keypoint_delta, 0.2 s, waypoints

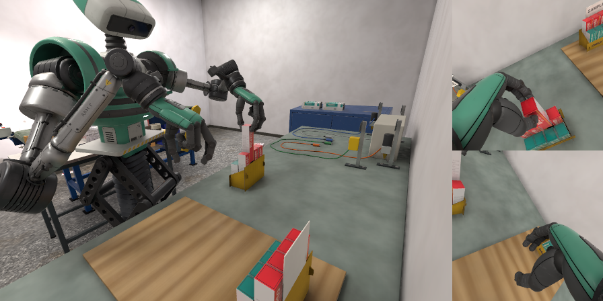R -87 172 454, 1 100 0, 100 -1 -9, 48, tips 14 15 124, 24 79 126, 6 78 126, -10 40 66, -21 39 60. L 64 170 696, -9 97 -21, -82 5 57, 23, tips 15 -27 124, 24 -66 125, 6 -66 125, -10 -42 56, -22 -42 51. Base. Camera 376, -2 33 94, 100 5 0

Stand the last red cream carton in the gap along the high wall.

R500500500504500500495500500t500500500m500499500l499500499 L499505499513500492489501509t501490497i499505499m500504499r500500501l500500500 B500500500
